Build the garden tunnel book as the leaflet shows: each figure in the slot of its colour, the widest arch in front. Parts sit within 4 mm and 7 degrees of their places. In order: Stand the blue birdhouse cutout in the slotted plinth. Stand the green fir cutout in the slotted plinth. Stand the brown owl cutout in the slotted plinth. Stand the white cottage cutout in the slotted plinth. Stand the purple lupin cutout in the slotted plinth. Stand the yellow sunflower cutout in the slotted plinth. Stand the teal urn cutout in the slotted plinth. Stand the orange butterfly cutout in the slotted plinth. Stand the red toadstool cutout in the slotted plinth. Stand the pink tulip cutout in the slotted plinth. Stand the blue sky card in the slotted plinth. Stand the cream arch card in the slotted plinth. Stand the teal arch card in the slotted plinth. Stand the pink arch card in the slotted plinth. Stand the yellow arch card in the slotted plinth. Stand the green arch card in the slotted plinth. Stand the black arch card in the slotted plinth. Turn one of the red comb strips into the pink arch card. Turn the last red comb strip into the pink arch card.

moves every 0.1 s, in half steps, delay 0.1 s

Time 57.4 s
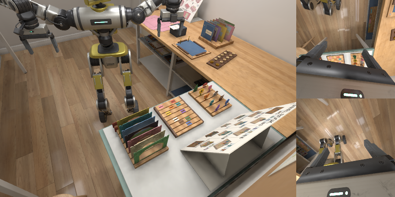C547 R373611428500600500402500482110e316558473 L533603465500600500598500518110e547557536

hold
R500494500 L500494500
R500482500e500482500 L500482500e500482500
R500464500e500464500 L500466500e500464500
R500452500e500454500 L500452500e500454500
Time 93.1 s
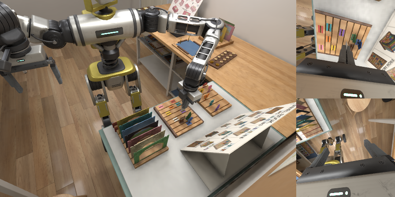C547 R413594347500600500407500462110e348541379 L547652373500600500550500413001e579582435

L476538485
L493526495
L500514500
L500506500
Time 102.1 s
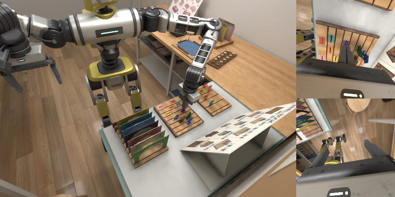C547 R413594347500600500407500462110e348541379 L552662382500600500550500413001e581585445

L500510500
L500508500
hold
hold
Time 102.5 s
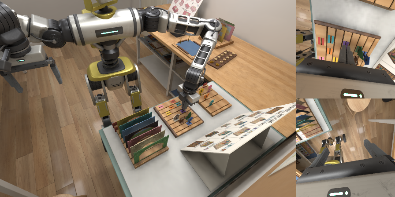C547 R413594347500600500407500462110e348541379 L552663382500600500550500413001e581586445

L500502500500500500513
hold
hold
hold
L500490500
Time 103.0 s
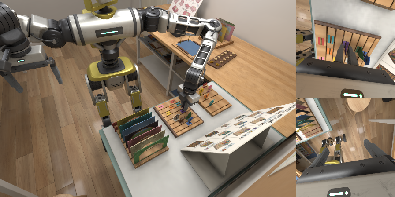C547 R413594347500600500407500462110e348541379 L552663382500600500549500413014e581586445

L500474500
L500456500
L500442500
L511442511
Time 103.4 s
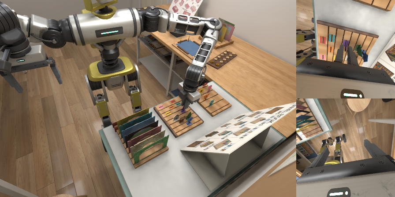C547 R413594347500600500407500462110e348541379 L552658382500600500550500413014e581584446

L532456533
L552474552
L566486565
L573494572502500500504
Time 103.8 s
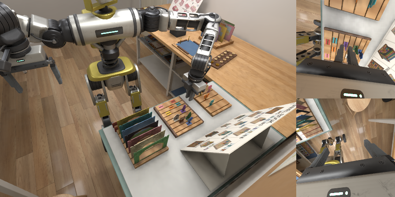C547 R413594347500600500407500462110e348541379 L558648388500600499549499413014e582581456

L575498576
L573504574500500500500
L570512571
L554518554
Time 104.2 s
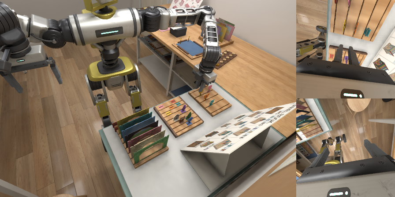C547 R413594347500600500407500462110e348541379 L576648406500600500549500413018e577579478

L530524531
L511522511
L504514504
hold
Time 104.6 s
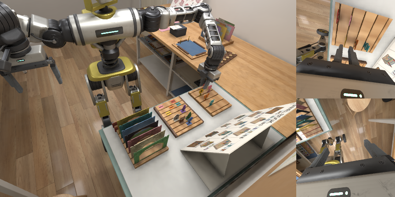C547 R413594347500600500407500462110e348541379 L582652412500600500549500413018e576579481

hold
hold
L502508500
L504520502
L504534502
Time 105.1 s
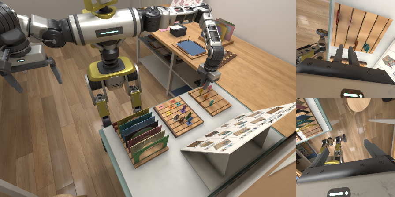C547 R413594347500600500407500462110e348541379 L582654412500600500549500413018e576579481

L502542502
L502536500
L500524500
L500512500
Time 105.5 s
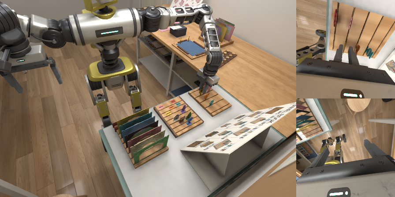C547 R413594347500600500407500462110e348541379 L583661412500600500549500413018e577579479

hold
hold
L500500500500500500482
hold
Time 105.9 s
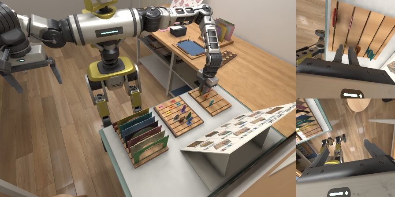C547 R413594347500600500407500462110e348541379 L583663412500600500549500413017e577580478

hold
hold
L500496500
L500482500
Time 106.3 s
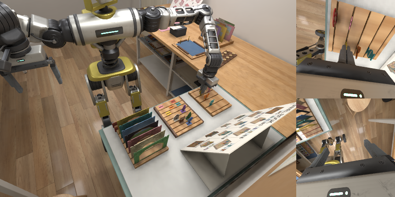C547 R413594347500600500407500462110e348541379 L583663412500600500549500413001e577580478

L498466498
L485448490
L467438478
L443454462
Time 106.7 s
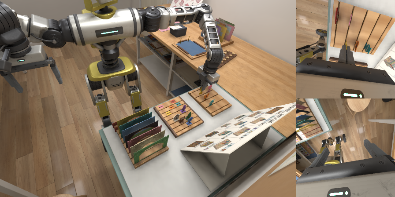C547 R413594347500600500407500462110e348541379 L579652410500600500549500413001e577579480

L422480449
L411498440
Re500500500 L408504438e521504415
L410504438
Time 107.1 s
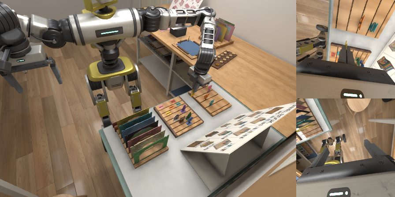C547 R413594347500600500407500462110e348541379 L561650398500600500549500413001e580581466

L410504438
L409508440
L411508440
L417514445
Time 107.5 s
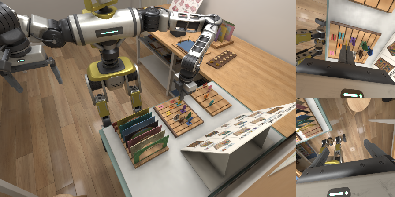C547 R413594347500600500407500462110e348541379 L544651386500600500549500413001e581582450

L428522454
L456528471e486514445
L483530488e493508477
L498520496
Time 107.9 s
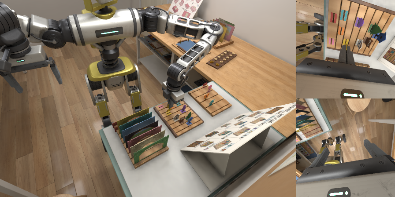C547 R413594347500600500407500462110e348541379 L532657378500600500550500413001e578586431

L500510500
hold
hold
hold
L500502500
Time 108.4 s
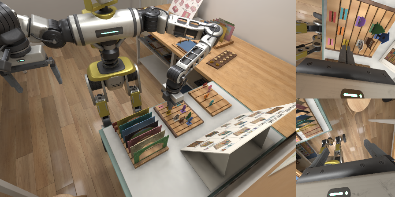C547 R413594347500600500407500462110e348541379 L532658378500600500549500413001e578586431

L502504502
L502506502
L502508502
L500508500
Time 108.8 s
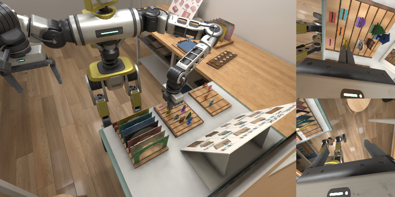C547 R413594347500600500407500462110e348541379 L532659378500600500549500413001e578586431

L500508500
L500508500
L500510500
L500510500
